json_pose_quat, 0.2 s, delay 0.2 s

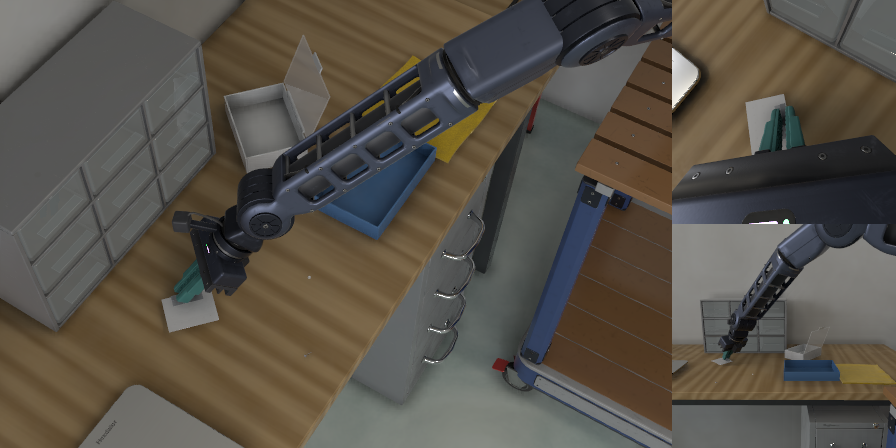R 732 788 30, 41 46 -79, 75 -66 0, 7. Camera 135 1343 1337, 29 -49 -82, -85 -53 1
{"arm": {"position": [0.732, 0.788, 0.030], "rotation": [0.134, -0.861, -0.389, -0.298], "gripper": 0.007}}

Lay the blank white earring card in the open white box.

{"arm": {"position": [0.737, 0.718, 0.077], "rotation": [0.172, -0.800, -0.503, -0.277], "gripper": 0.006}}
